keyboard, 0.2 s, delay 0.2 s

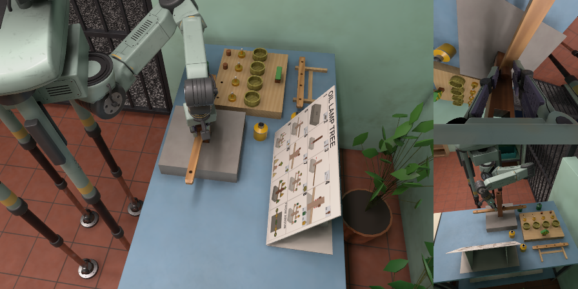R -81 865 679, -6 95 30, -97 1 -23, 28. Base. Camera 1033, -3 82 58, 100 4 0

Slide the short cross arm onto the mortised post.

> d8 r10 s9 e1 z16
